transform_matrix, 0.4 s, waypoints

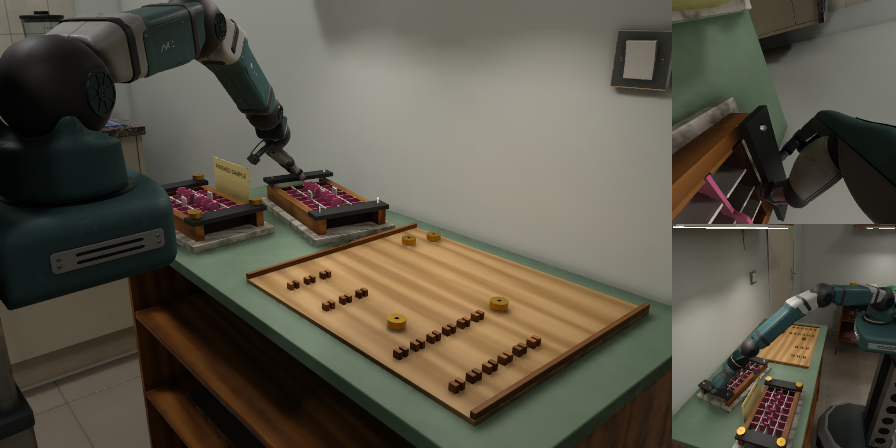R 718 469 897, 60 -15 -79, 24 97 0, 24, tips 16 17 124, 16 66 126, 7 45 62. Base. Camera -125 -663 1254, 61 72 -33, 76 -65 -1
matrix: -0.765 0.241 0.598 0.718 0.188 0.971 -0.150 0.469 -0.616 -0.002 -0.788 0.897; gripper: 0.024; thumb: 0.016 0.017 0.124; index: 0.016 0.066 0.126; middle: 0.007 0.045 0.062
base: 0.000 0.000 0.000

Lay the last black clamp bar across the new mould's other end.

matrix: -0.754 0.232 0.614 0.718 0.179 0.973 -0.148 0.467 -0.632 -0.001 -0.775 0.897; gripper: 0.009; thumb: 0.018 0.033 0.121; index: 0.018 0.049 0.122; middle: 0.007 0.045 0.063
